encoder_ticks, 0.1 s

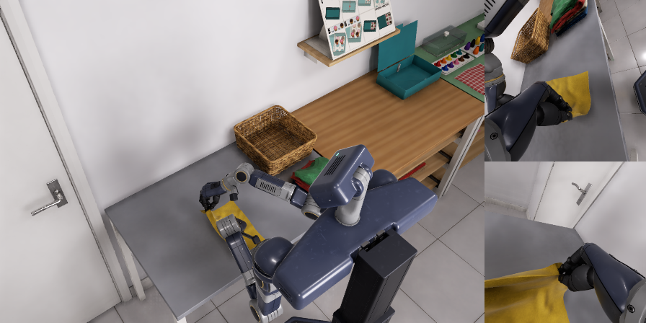R joints -12 47 -23 54 40 -57 -23, 605 114 904, 2 21 -98, 64 75 17, 0, tips 15 40 124, 23 50 126, 4 48 125, -13 47 121, -28 49 109. L joints -11 10 5 114 19 -99 -51, 408 117 903, 7 18 -98, -50 86 13, 0, tips 15 -40 126, 20 -52 126, 3 -50 127, -12 -47 122, -28 -49 109. Torso joints 617. Base. Camera -398 676 2389, 55 -41 -73, -60 -80 0
1917,2588,1787,2663,2504,1403,1787,0,15,40,124,23,50,126,4,48,125,-13,47,121,-28,49,109,1927,2162,2110,3347,2265,917,1469,0,15,-40,126,20,-52,126,3,-50,127,-12,-47,122,-28,-49,109,617,0,0,2048

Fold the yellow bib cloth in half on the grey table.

1946,2543,1826,2674,2601,1435,1697,0,17,59,117,20,38,121,4,44,122,-13,47,121,-28,49,109,1879,2182,2056,3330,2150,907,1512,0,17,-65,117,19,-39,121,5,-42,123,-12,-47,122,-28,-50,109,618,0,0,2048
